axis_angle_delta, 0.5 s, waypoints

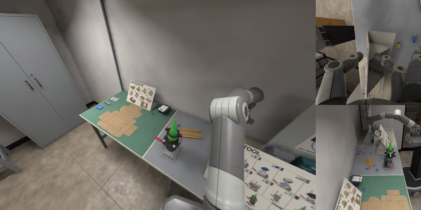R 554 -155 320, -44 16 -88, 83 -30 -47, 27, tips 0 -26 175, 30 121 160, 0 24 178, -30 125 157. Base. Camera 23 181 904, 75 22 -62, 28 -96 0

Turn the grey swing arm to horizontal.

position: 2.4 3.5 3.0; rotation: -0.82 -0.57 -0.04 2.5; gripper: 3.2; thumb: 0.0 -0.3 0.0; index: 0.0 0.5 -0.4; middle: 0.0 0.2 0.0; ring: 0.0 0.0 0.0
base: 0.0 0.0 0.0
